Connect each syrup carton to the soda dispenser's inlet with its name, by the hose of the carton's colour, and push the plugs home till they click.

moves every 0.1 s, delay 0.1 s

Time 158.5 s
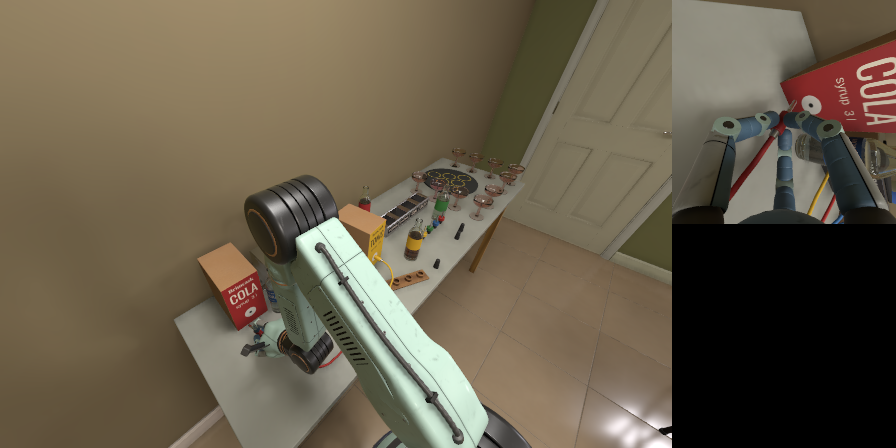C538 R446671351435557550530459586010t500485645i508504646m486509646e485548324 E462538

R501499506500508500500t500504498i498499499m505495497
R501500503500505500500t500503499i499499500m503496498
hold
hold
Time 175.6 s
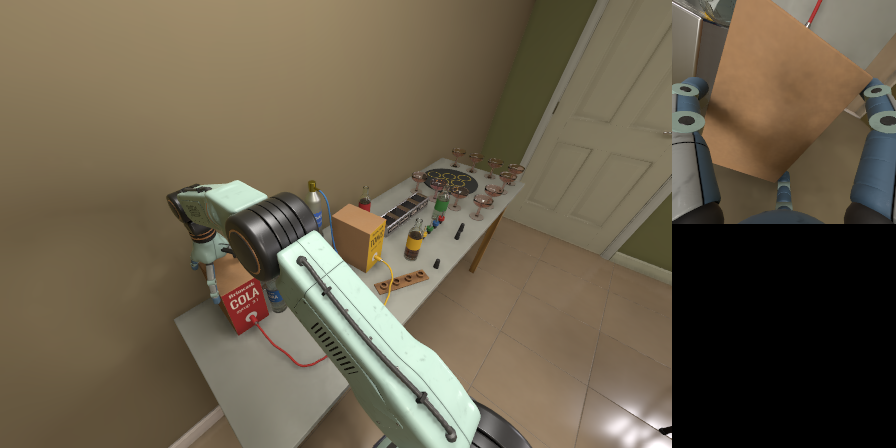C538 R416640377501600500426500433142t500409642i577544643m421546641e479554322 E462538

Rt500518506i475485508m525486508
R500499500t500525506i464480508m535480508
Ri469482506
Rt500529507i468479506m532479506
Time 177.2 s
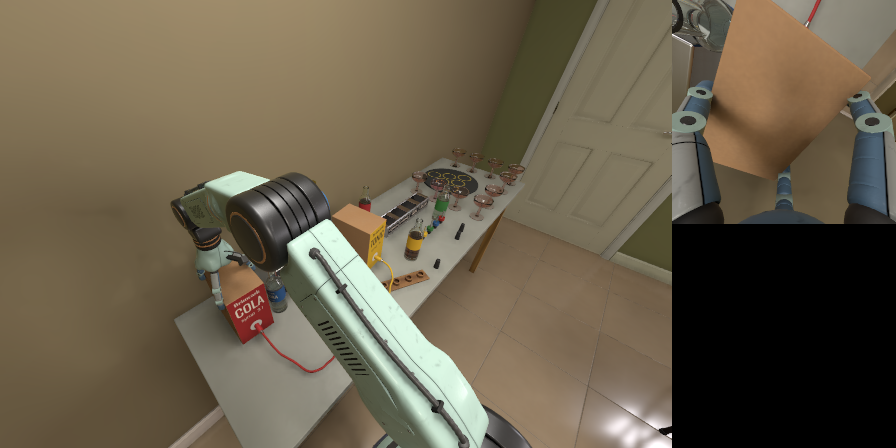C538 R423640368500600500427499432141t500416645i564540648m433539648e483544318 E462538

R522502474
R523502475t500532507i479474504m526476505
R523502475
R523502476i481473504m525476505
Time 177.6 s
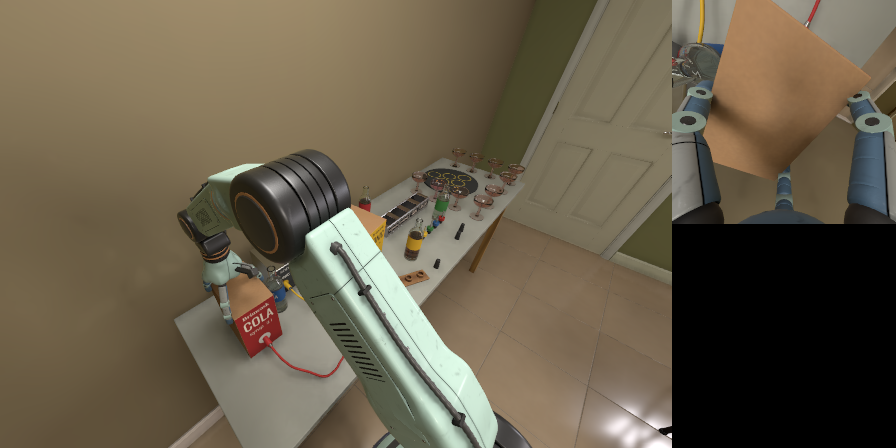C538 R431640358500600500427499432141t500416645i564539648m433539648e489534312 E462538

R524502475
R524502476
R524502475t499533507i482473504m524476505
R524502475
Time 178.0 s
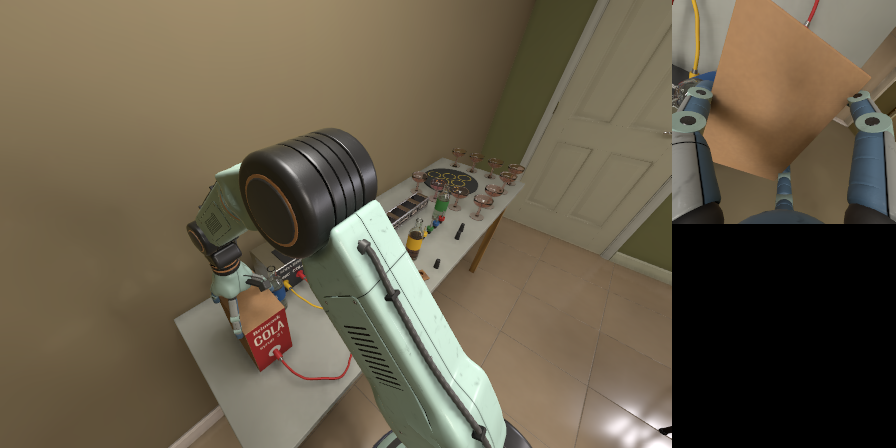C538 R442640348500600500427499432141t500416645i564539648m433539648e497525304 E462538

R524502476t499534507i483473504m523476505
R525502477
R527502478t499534507i484472504m522476505
R529502483
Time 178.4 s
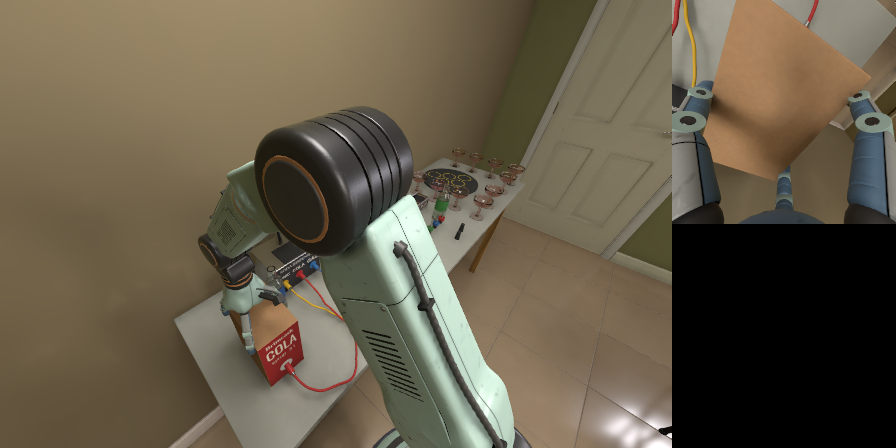C538 R450640340499600500427499432141t500417645i564539648m433539648e501520300 E462538

R531502488t499534507i485472504
R533502495500501499500
R533502502t499534507i485472504m520475505
R532502508
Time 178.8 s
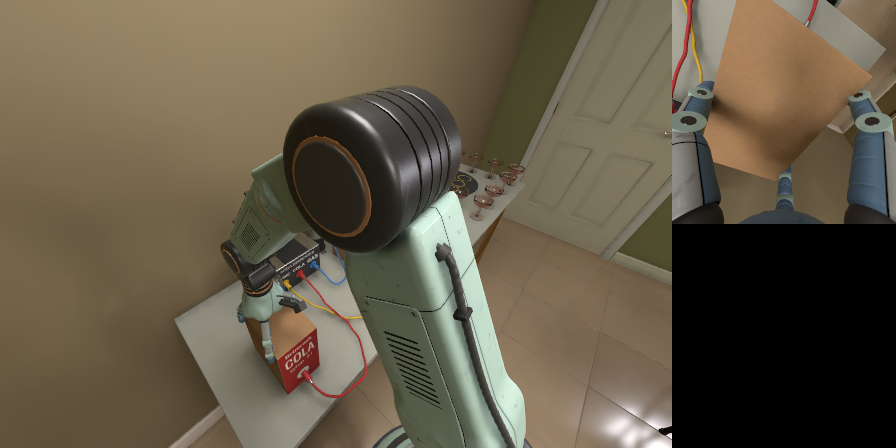C538 R464640337500600500427499432141t500418646i565540648m434541648e510515297 E462538

R531502512
R531502515t499533507i485473504m519473505
R530502517500502499500
R529502518t499534507m518472505
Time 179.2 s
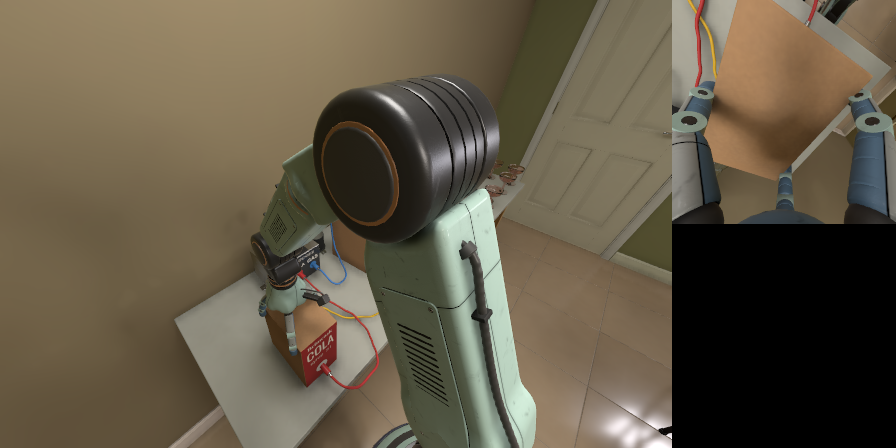C538 R476640343500600500426500433142t500418646i566540648m434541648e515514298 E462538

R528502518
R527502519
R525502521500501500500i485474504m517471504
R524502522
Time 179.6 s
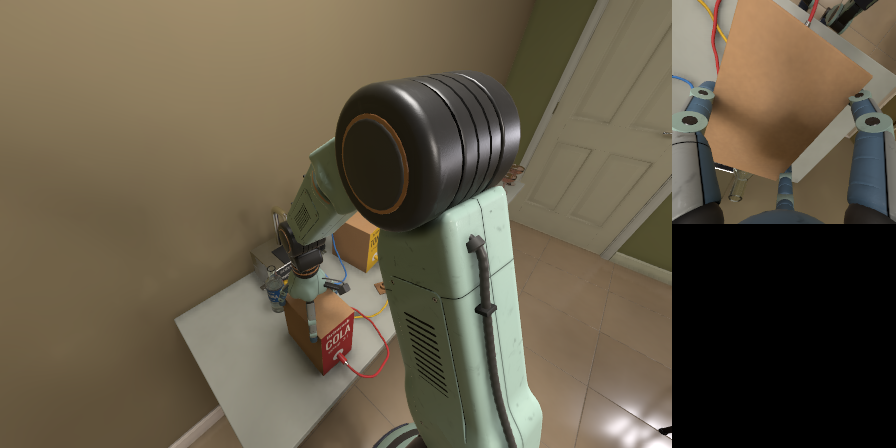C538 R485640350500600500426500433142t500418646i566540648m434541648e517513300 E462538

R524503523500501499500
R522503521
R517502517
R512502512
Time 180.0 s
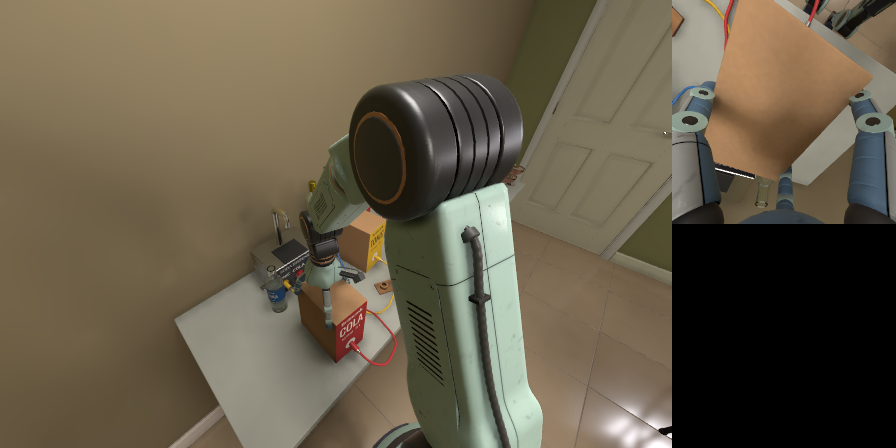C538 R494640358500600500425500434142t500418646i566540648m434541647e520514303 E462538

hold
hold
R501502501500501500500
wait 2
R501502501t500526506i486483504m516481505
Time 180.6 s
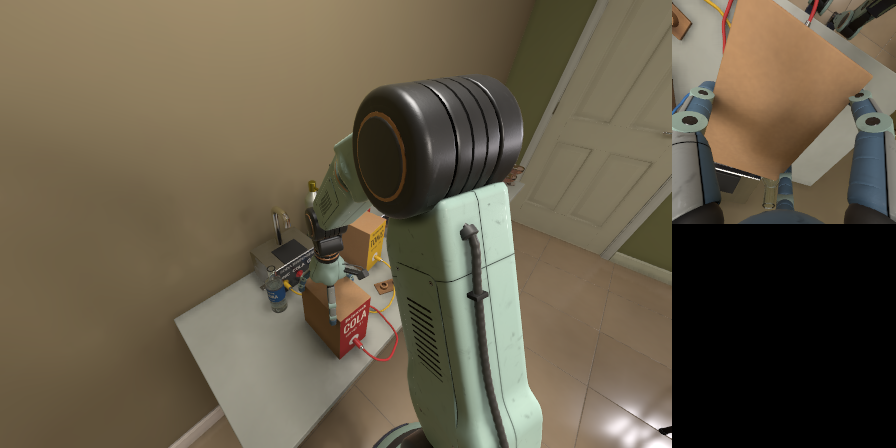C538 R495640360500600500424500434141t500418646i566540648m434541647e521515305 E462538

R500502500t500508503i496494502m505494502
Rt500499500i501500500m499500500
Rt500497499i503501499m497501499
Rt500496498i504501499m496501499
Rt500487492i514505492m486504492
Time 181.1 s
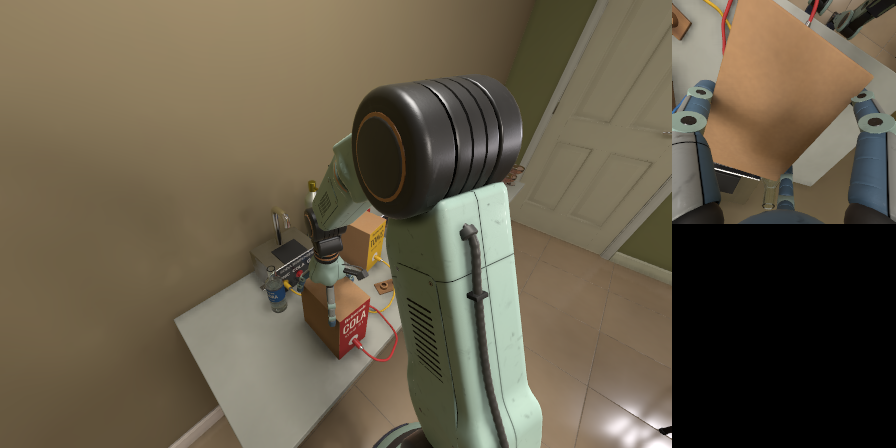C538 R495640360500600500424500435142t500415645i568543647m432544646e520515304 E462538

Rt500488492i516505490m484504491
R500500500t500493496i516505489m484504490
R500495500t500501500i506502496m492501495
R500489500i500500501m499500500
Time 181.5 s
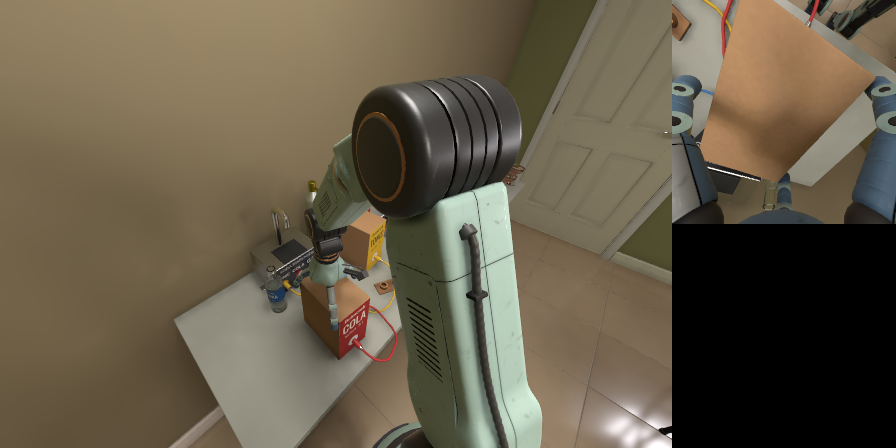C538 R495640359500600500424500435142t500403638i584548637m417548638e520515304 E462538

R500481500m503499502
R500474500i497499502
R500470500
R500472499
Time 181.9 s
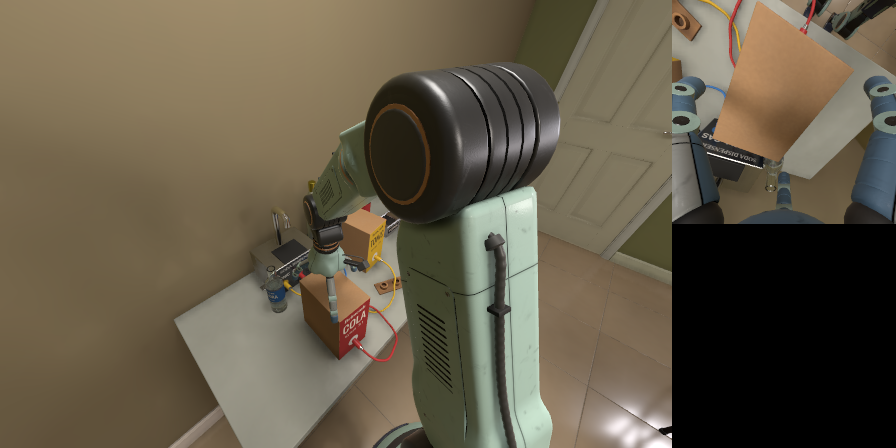C538 R495630360500600500424500435142t500406639i582547639m418547639e522512299 E462538

R500480500
R500488500
R500494500
hold
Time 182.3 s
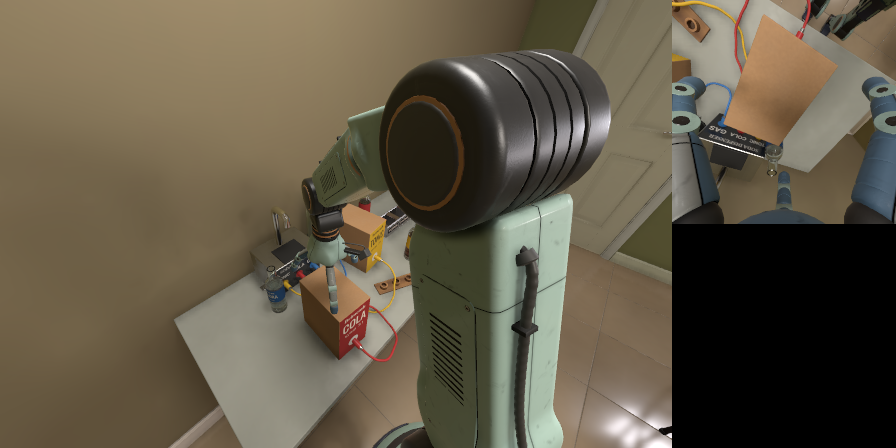C538 R495622359500600500424500435142t500406639i581547639m418547639e525510295 E462538

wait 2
Rt500501501m501499501
Rt500504503i497498502m504498503
Rt500508505i493496505m507496505
Rt500510506i491495506m509495506
Rt500508505i492495506m508495506
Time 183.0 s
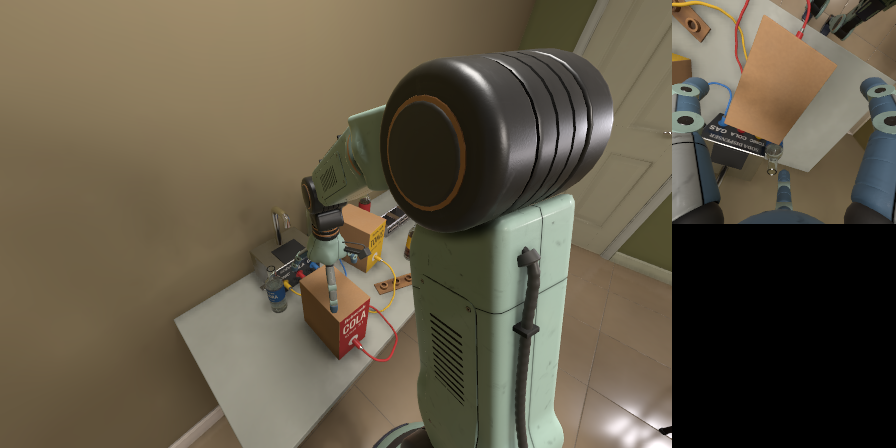C538 R495622360500600500424500435142t500412643i577545642m423545642e525510294 E462538

hold
hold
hold
R501500501t500501500i499499500m501499500
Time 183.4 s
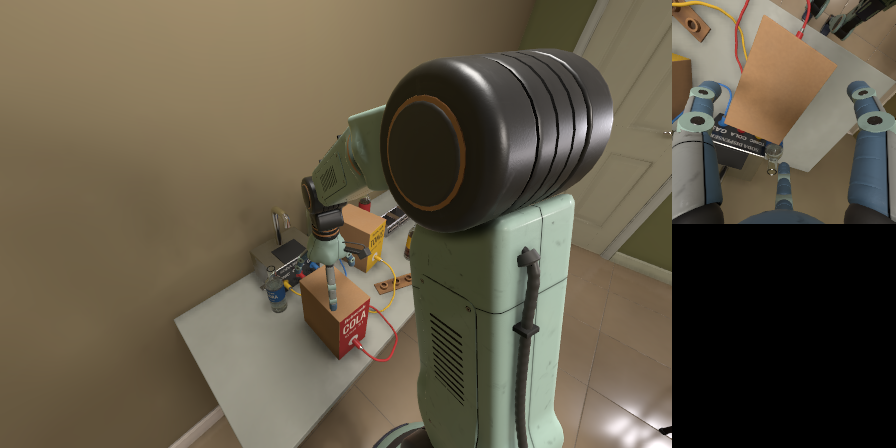C538 R495622360500600500424500435142t500418647i571541647m429541647e525510294 E462538

R506501503501501500500t500512500i490494500m510494500
R513502507502502501500
R525503514503504502500t500510499i491495499m509495499
R534504519504505502500t500507499i492495499m509495499
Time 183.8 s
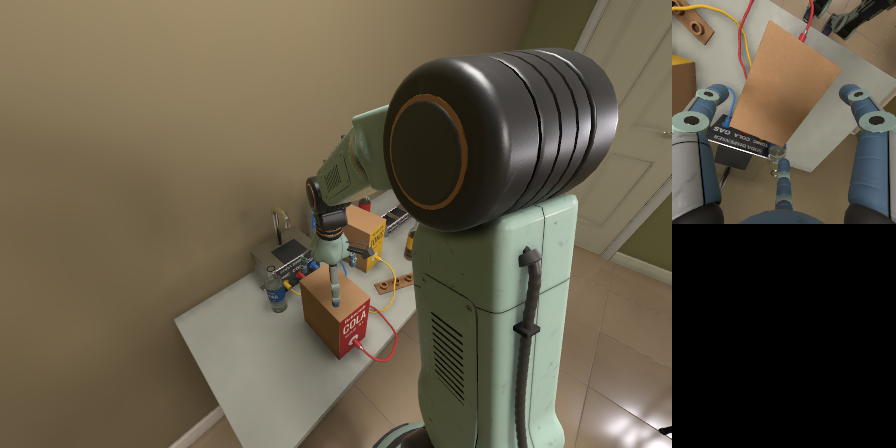C538 R498623361499600502423500436129t500428647i563536647m437536647e526510294 E462538

R537504521507506498500t500506500i491495500m509495500
R536504519510506493500t500505500i490494500m510494500
R533504518515505487500t500506500i490494500m510494500
R532505518518505484500t500507500i490494500m510494500
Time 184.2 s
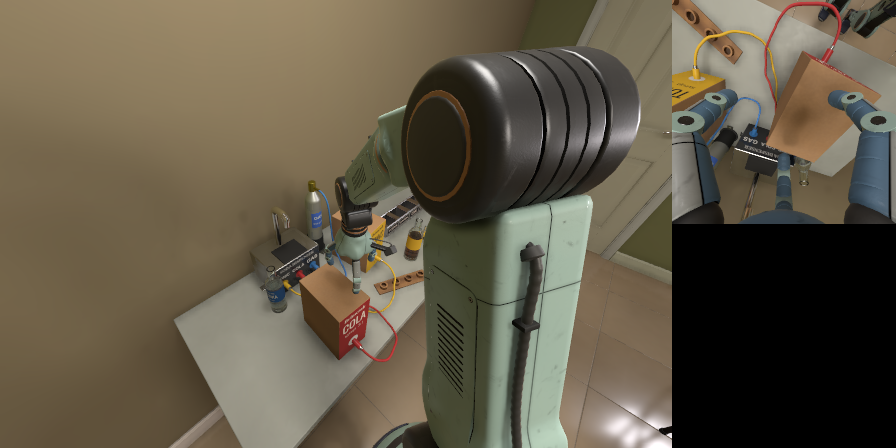C538 R513624370502599511418508443108t500436647i553530647m447530647e529510295 E462538

R535506521518506486500t500508500i490494500m510494500
R541508524517507490500t500508500i490494500m510494500
R545511525515507494500t500508500i490494500m510494500
R545514525514507497500t500509500i489494500m511494500
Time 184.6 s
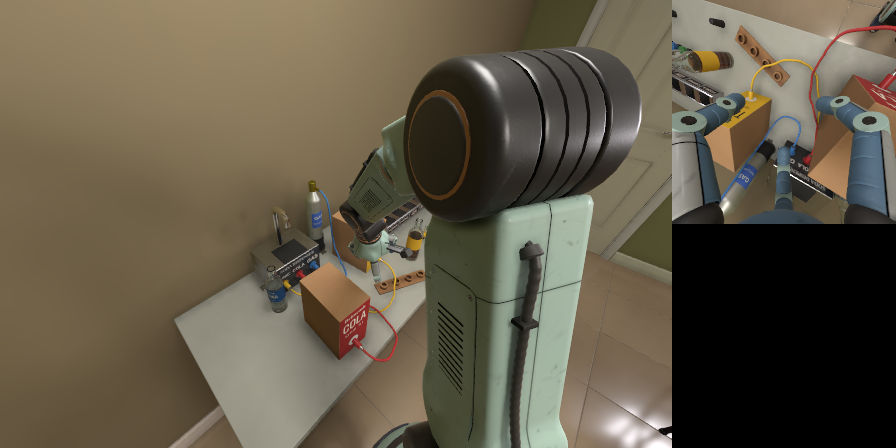C538 R533628381524590536418539459080t500446647i539522647m461522647e530511298 E462538

R543517524511507500500t500508500i489494500m511494500
R542519524509507503500t500512500i489494500m511494500
R544522524507507508500t500512500i491495500m506497500
R542523522505506512500t500512500i495497500m505497500
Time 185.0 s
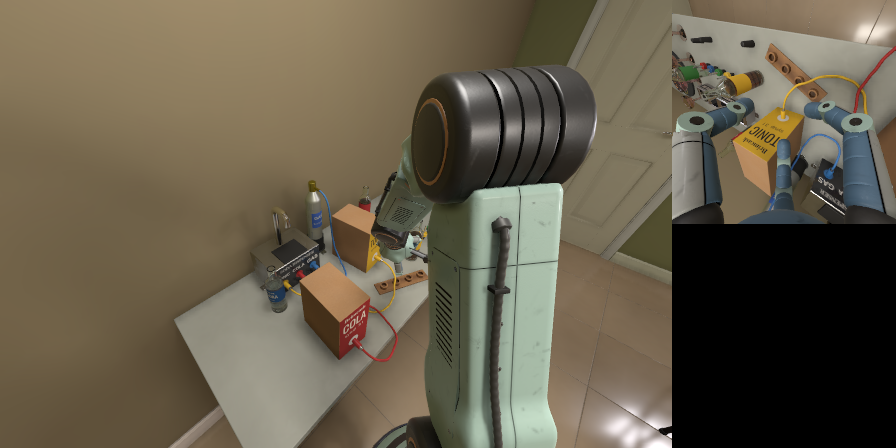C538 R550634391527585546414542472057t500455647i529516647m472516647e533514307 E462538

R537521520504505513500t500512500i497498500m504498500
R530518515503503512500t500502500i496498499m504498499
R529516515504503512500t500503500i499500500m502499500
R533517519504503515500t500505499i494497498m506497498
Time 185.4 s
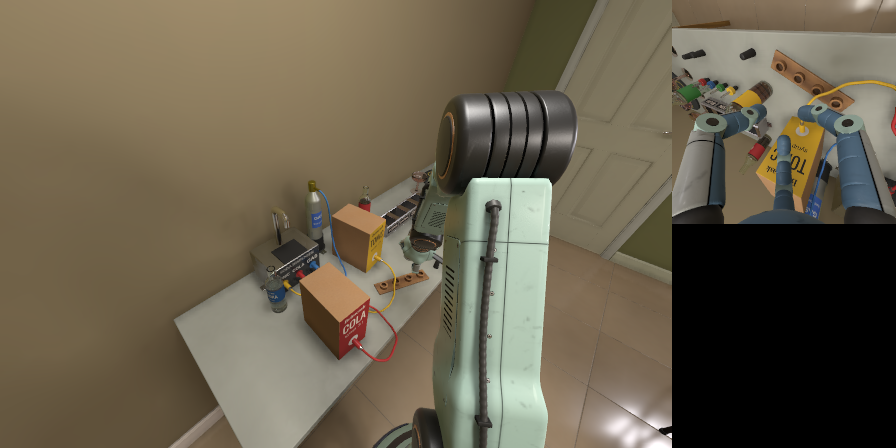C538 R566644399514586549405526481039t500469647i523513647m477513647e544520318 E462538

R539521521503502517500t500514496i486492494m514492494
R538521520499501516500t500501500i499499500m501500500
R536520519496500514500t500500501i505503502m495503502
R534520518496501510500
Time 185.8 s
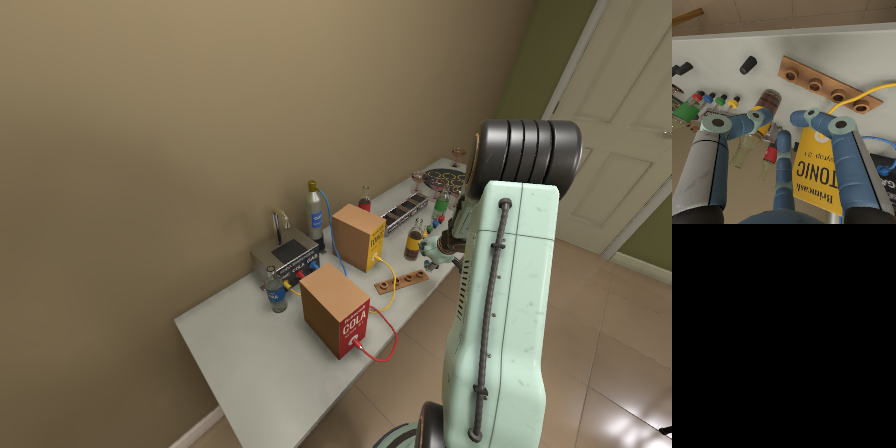C538 R580653407495586550401503484020t500477645i514508643m486508643e559530328 E462538

R534520517497503507500
R534521518501504504500
R534521518504505503500
R526516513504505502500
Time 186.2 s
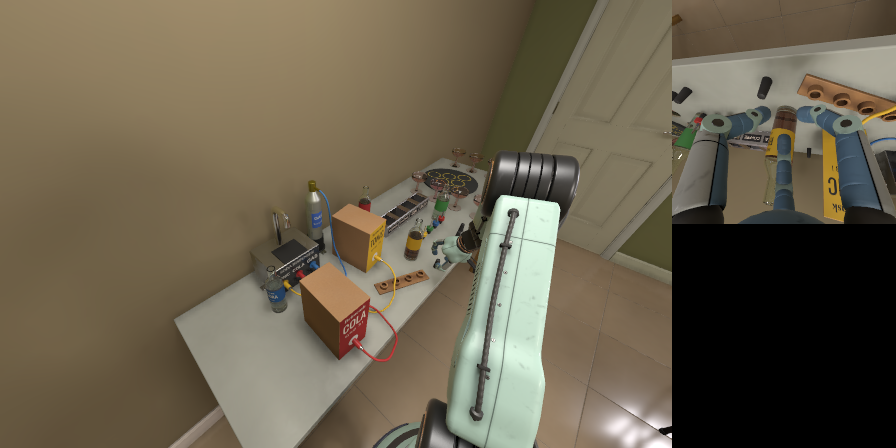C538 R595662415486587547401491488035t500474647i522513647m478513647e572544336 E462538

R516510508503503501500
R507504504502502500500
hold
hold
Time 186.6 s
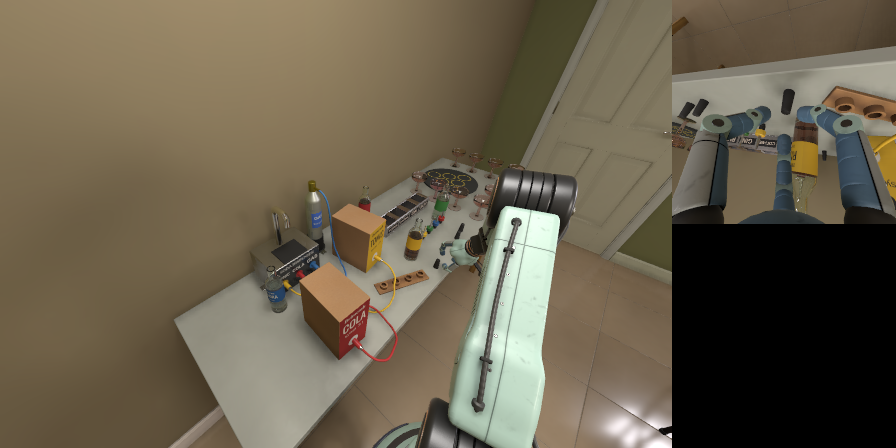C538 R604667419486585551401488492035t500474647i522513647m478513647e578551338 E462538

hold
hold
R498503504
R496507508
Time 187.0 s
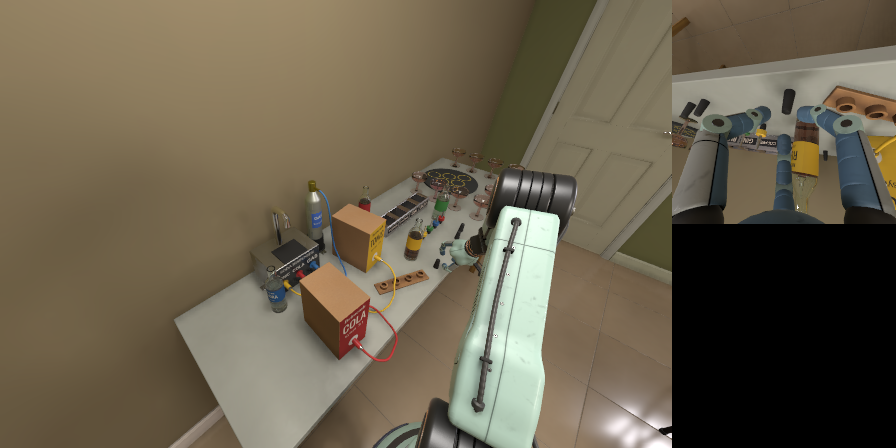C538 R603667420487585552401489493035t500474647i522513647m478513647e578551338 E462538

R493512514
R492516517
R493519513
R496519507t500505500i496497500m504497500
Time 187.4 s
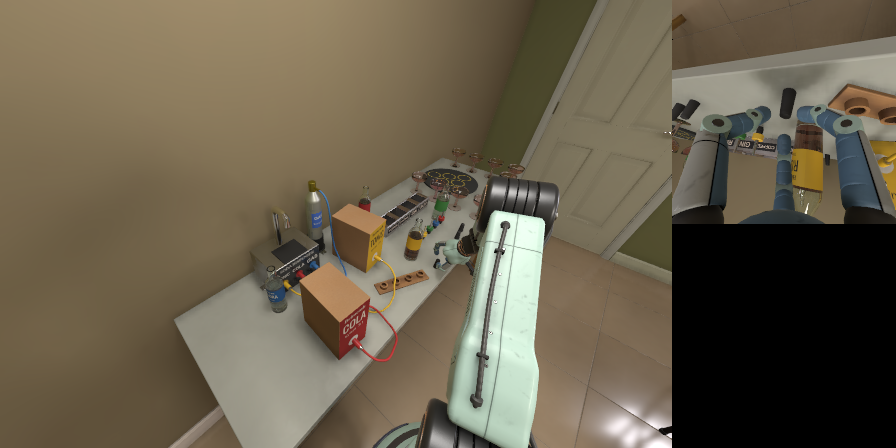C538 R600673426486585551401489492035t500474647i522513647m478513647e577556342 E462538

R499515503500500500500
R500511501t500505500i495497500m505497500
R500506500t500501500i499499500m501499500
Rt500504499i494497498m505497498
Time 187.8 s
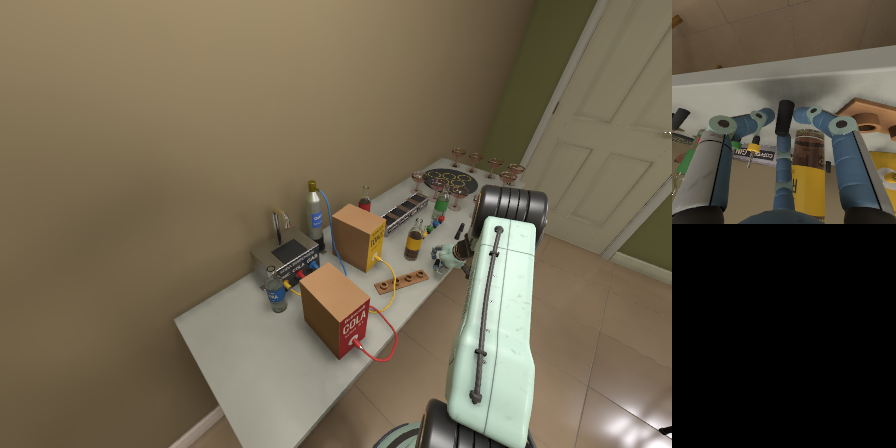C538 R600680427486585551401489492025t500479647i518510647m482510647e577562344 E462538

Rt500503500i498499500m502499500
Rt500503499i496498498m504498498
Rt500503501i497499501m503499501
Rt500504501i497498501m503498501
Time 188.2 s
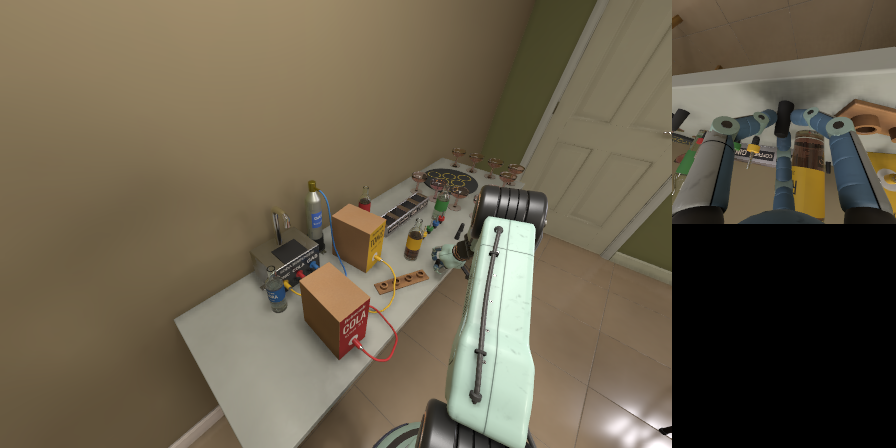C538 R600680427486585551401489492018t500482646i515508646m485509646e577562345 E462538

hold
Rt500502498i498499498m503498498
Rt500504496i494496495m507496495
Rt500508495i490494493m511494493
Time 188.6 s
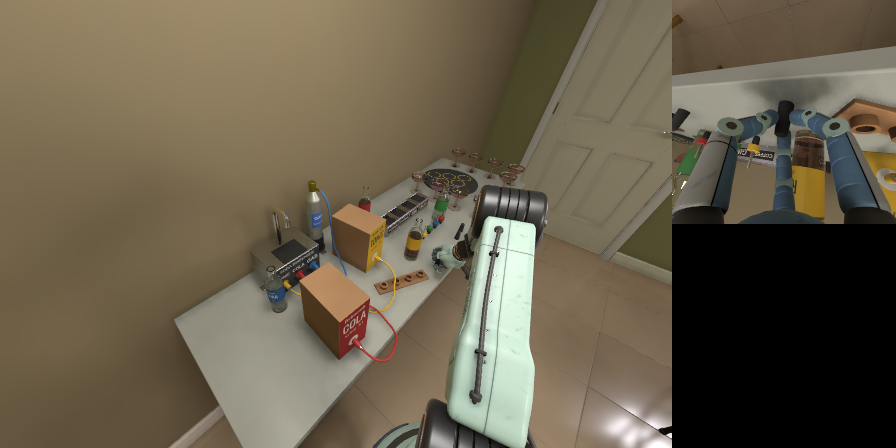C538 R600679427486585551401489492016t500484647i513508647m486508647e577562344 E462538

Ri490494495m509495495
Ri491495496
hold
Rm507495496
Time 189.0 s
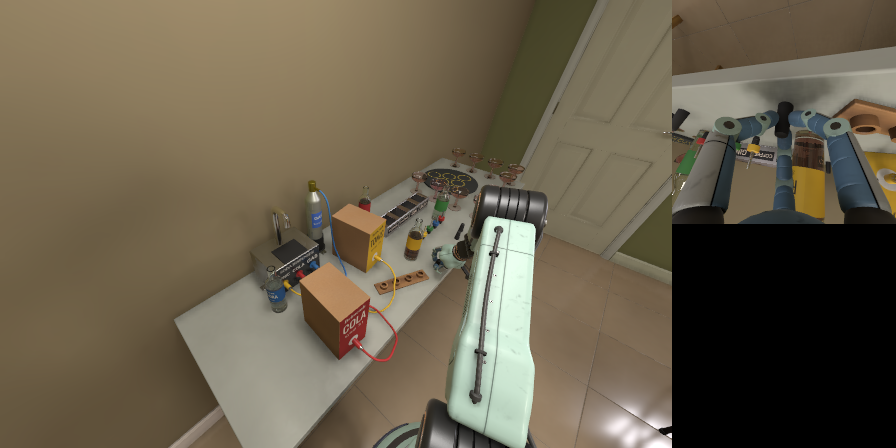C538 R600679427486585551401489492013t500485646i512507646m488508645e577562345 E462538

Ri491495495
hold
R500499500
R500494500
R499488499
R494483494
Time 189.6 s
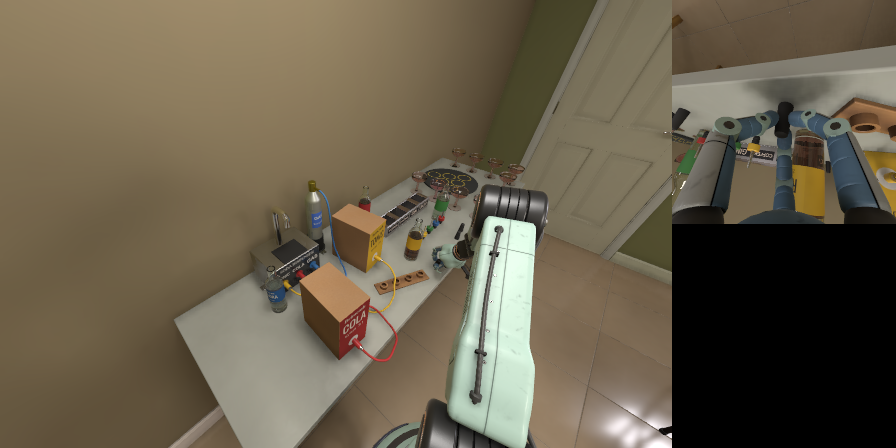C538 R600678427486585551401489493013t500485646i512507646m488507645e577560344 E462538

R487481486i492494495m506494497
R479488478
R474496472
R472500469
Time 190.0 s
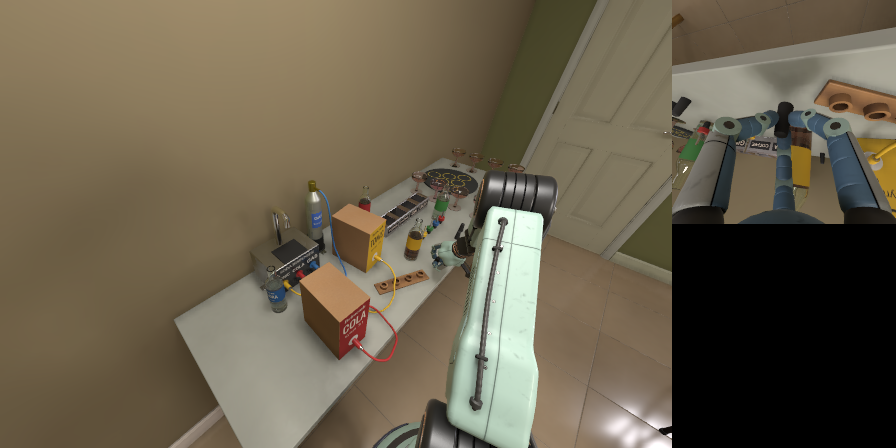C538 R593671420487585552401489493013t500484646i512507645m488507645e572550340 E462538

R471501468
R471501469
R471501469
R471501468
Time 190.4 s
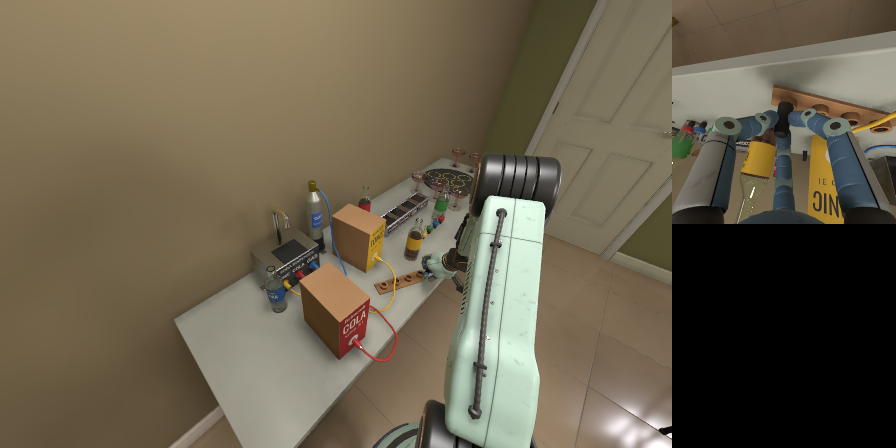C538 R582671408487584552401489493013t500484646i512507645m488507645e567543337 E462538

R471501469
R471501469499499501500
R471501469
R471501469
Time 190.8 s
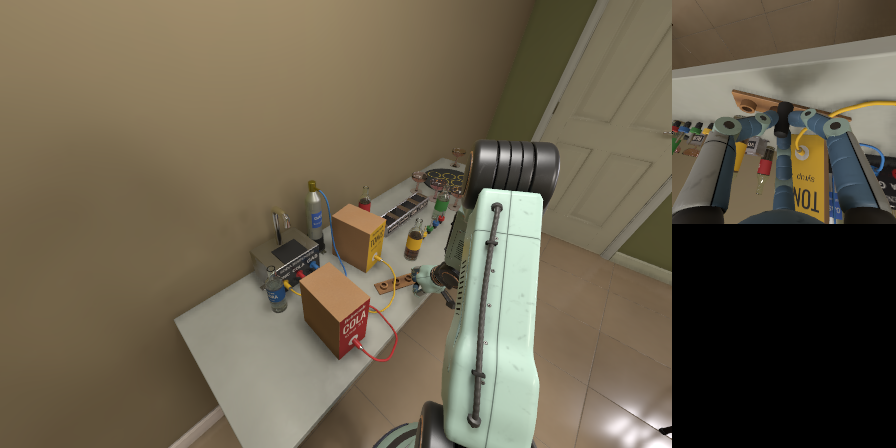C538 R569671394487585552401489493013t500484646i512507645m488507645e561537334 E462538

R472501471
R479506478
R487511486
R494514494
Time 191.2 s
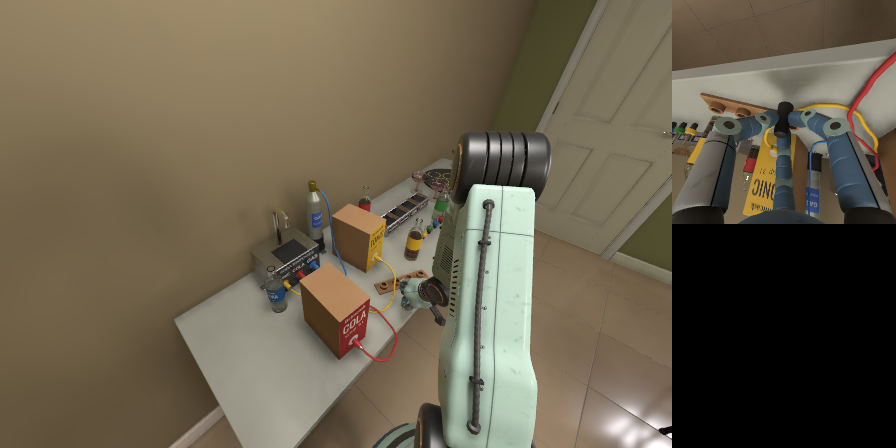C538 R558673381487585551401489492013t500484646i512507645m488507645e555535334 E462538

R498514498
R500512500
R500510500
R500506500
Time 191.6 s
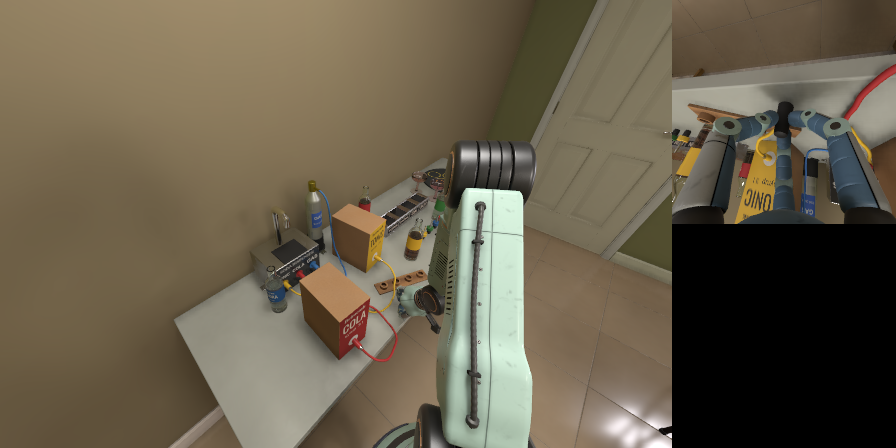C538 R556678380486585551401489492013t500484646i512507645m488507645e556539337 E462538

hold
hold
Rt500506497i495495497m505496497
Rt500502499i498498499m502499499
Rt500499500i501501500m499500500
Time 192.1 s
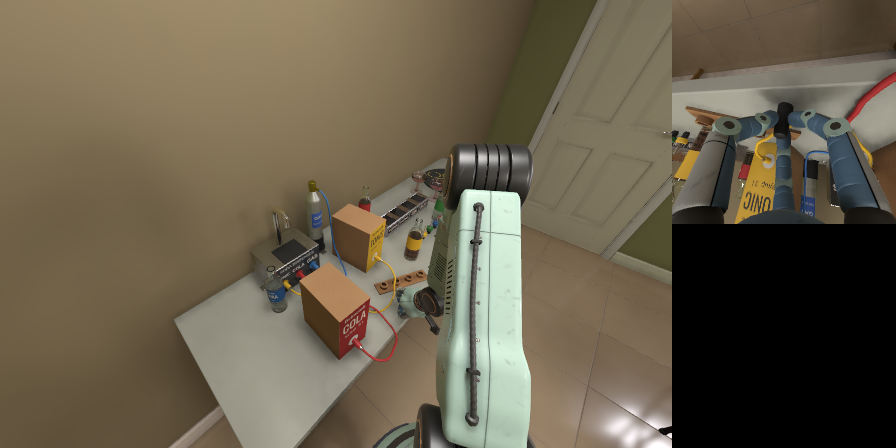C538 R556679380486585552401489492013t500484646i512507645m487507645e556540338 E462538

Rt500497500i503502500m498501500
Rt500495500i505502500m496502500
Rt500492500i508504501m493505500
hold
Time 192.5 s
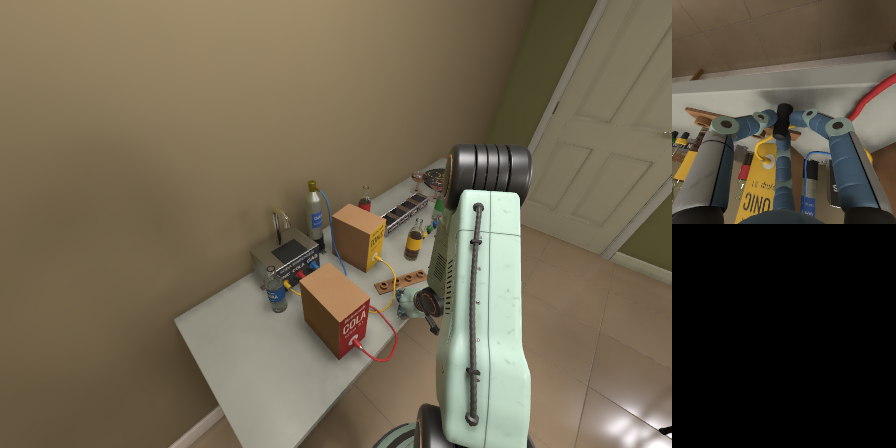C538 R556680380486585551401489492019t500481646i514509645m484508646e556540338 E462538

Ri505503501m496503501
hold
Rt500500501
hold
hold
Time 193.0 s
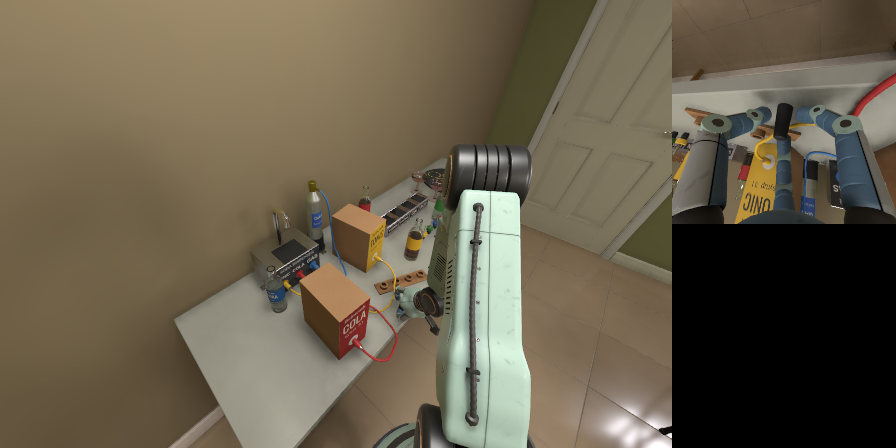C538 R556680380486585551401489492033t500475647i521512646m478512647e556540338 E462538

hold
R500494500t500499500i501501501m499501500
R500486500
R499475501499500499500i501501500
R498466502498498497500
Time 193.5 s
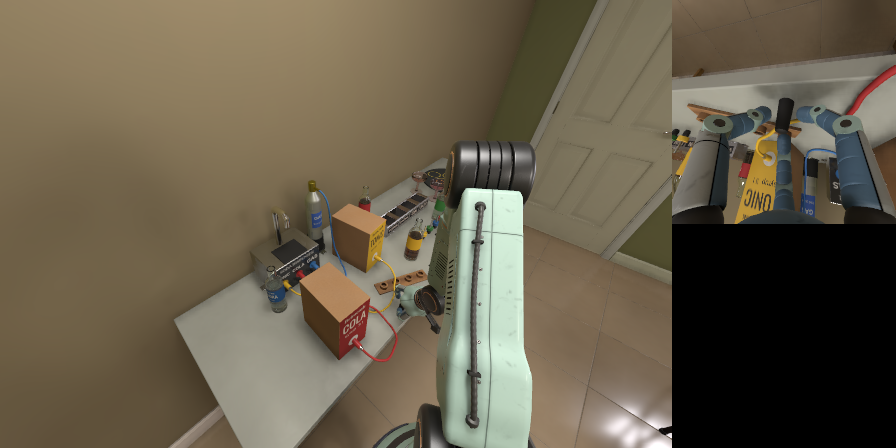C538 R556677380486585551401489492035t500474647i522513647m478513647e555538336 E462538

R497465503497495489500
R495467504496493482500t500495500i505503500m495502500
R492468505492493480500t500483500i515508500m485508500
R491466507488493482500t500474500i523513500m477513500
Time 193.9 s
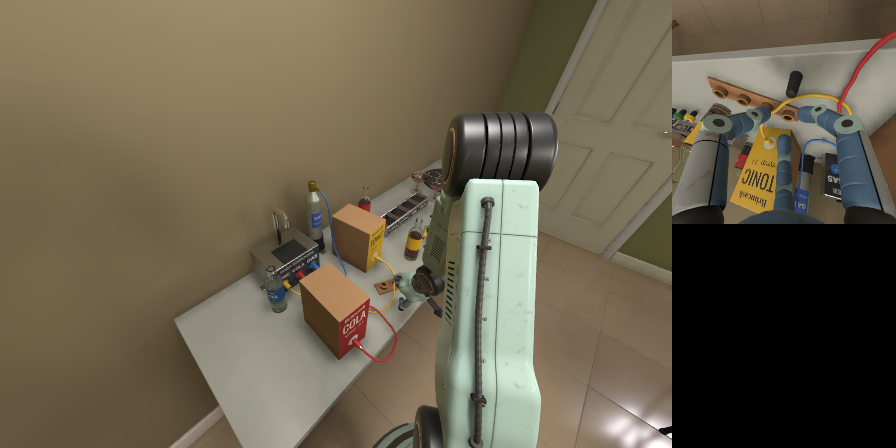C538 R555662381497588547401504486037t500473647i523514646m477513647e546525324 E462538

R489465508487494486500
R489463510488495490500
R486461511489496497500
R484459512490496504500
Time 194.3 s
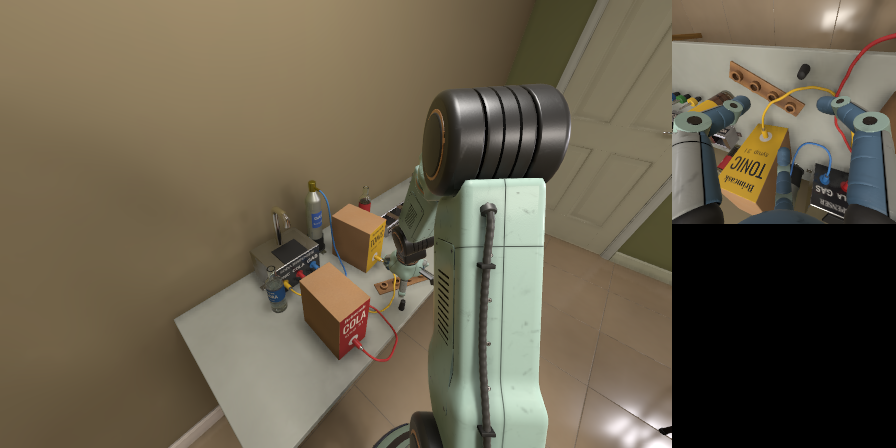C538 R551647384513594532406522474086t500448647i544526647m456525647e537517313 E462538

R481459514491495513500
R481461516492494518500
R481465517493493513500
R482470515494494505500
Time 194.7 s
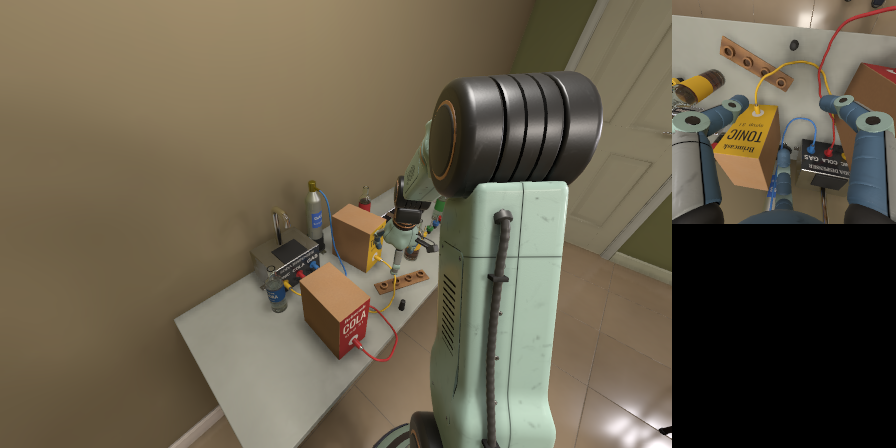C538 R543629390497598519406504466089t500447647i546526646m454526647e538515309 E462538

R486478511495496501500
R491486507497497500500
R497494503
hold
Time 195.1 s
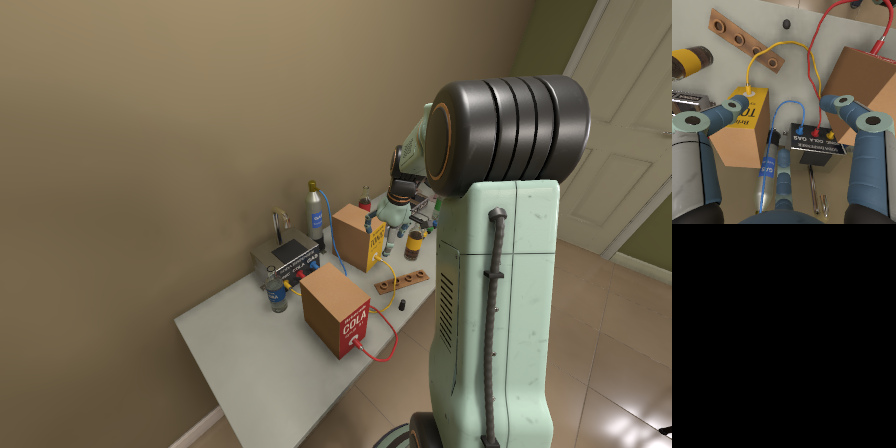C538 R536618394492599512409497459089t500447647i546526646m454526647e537515310 E462538

R500500500500500500500
hold
hold
hold
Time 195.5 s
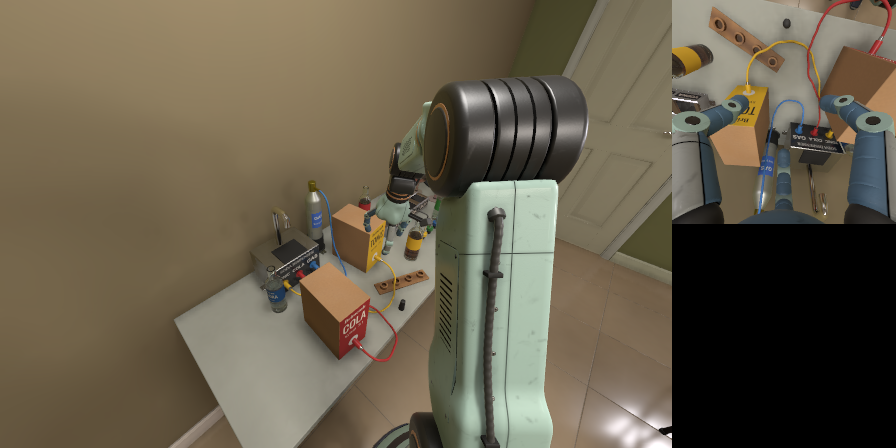C538 R536618395492599511409497458089t500447647i546526646m454526647e537516311 E462538

hold
hold
hold
hold
